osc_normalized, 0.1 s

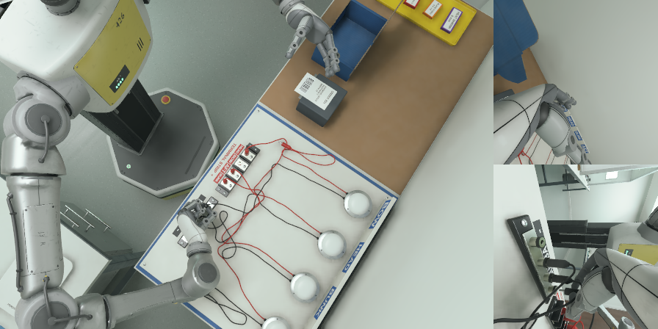R 433 -222 63, 8 80 -60, -98 17 9, 3, tips 17 32 122, 20 54 123, 7 49 68, -11 47 60. L 546 187 329, 30 -95 9, -90 -25 35, 104, tips 9 10 133, 25 -112 135, 6 -113 135, -11 -113 131. Base. Camera 568 -260 1093, -7 19 -98, 90 43 2

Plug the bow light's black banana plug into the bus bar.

[0.002, -0.005, -0.006, 0.000, 0.000, 0.000, 1.00, 0.000, 0.000, 0.000, 0.000, 0.000, 0.000, 0.000, 0.000, 0.000, 0.000, 0.000, 0.000, 0.000, 0.000, 0.000, 0.000, 0.000, 0.000, -1.00, 0.000, 0.000, 0.000, 0.000, 0.000, 0.000, 0.000, 0.000, 0.000, 0.000, 0.000, 0.000, 0.000, 0.000, 0.000]
